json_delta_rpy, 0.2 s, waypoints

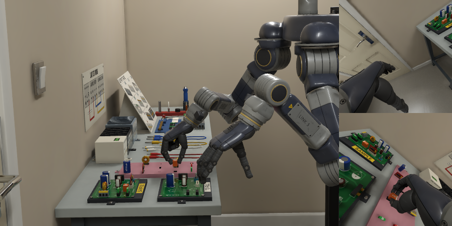R 451 -143 854, 0 0 -100, 99 -17 0, 12, tips 15 34 124, 23 61 125, 6 60 125, -9 41 57, -21 40 52. L 401 430 956, 0 0 -100, -100 0 0, 96, tips 15 12 123, 21 -106 124, 4 -106 125, -13 -107 122, -28 -104 102. Base. Camera 692 1740 1339, -12 -98 -17, -99 13 -3

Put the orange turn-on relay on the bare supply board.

{"right": {"position": {"x": 0.0, "y": 0.4, "z": 2.0}, "rotation": {"roll": -0.2, "pitch": 0.1, "yaw": -0.2}, "grip": 0.00, "thumb": {"thumb_x": 0.9, "thumb_y": 10.6, "thumb_z": -3.4}, "index": {"index_x": -0.8, "index_y": -5.8, "index_z": -1.8}, "middle": {"middle_x": -0.7, "middle_y": -5.5, "middle_z": -2.7}, "ring": {"ring_x": -0.1, "ring_y": 0.2, "ring_z": -0.3}, "little": {"little_x": 0.4, "little_y": 0.0, "little_z": -0.1}}, "left": {"position": {"x": -0.2, "y": -0.1, "z": 0.5}, "rotation": {"roll": 0.0, "pitch": -0.1, "yaw": 0.0}}, "base": {"forward": -0.4, "left": -0.3, "turn_left": 0.0}}
